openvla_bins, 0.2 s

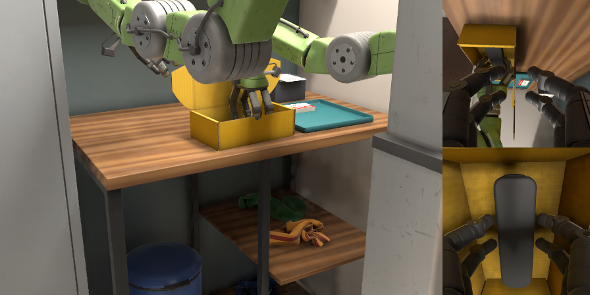R 74 -65 1292, 1 95 32, 52 26 -81, 52, tips 19 -35 146, 18 34 146, -18 34 146, -18 -35 146. L -134 -196 1207, 56 61 55, -52 -26 82, 26, tips 19 21 146, 18 -21 146, -18 -21 146, -18 21 146. Base. Camera 1183, -1 -95 -32

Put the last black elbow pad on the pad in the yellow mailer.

128 128 128 128 128 128 113 128 128 128 128 129 128 128 129 128 128 128 128 128 128 128 128 128 128 54 128 128 128 128 128 128 128 128 128 128 128 128 128 128 128
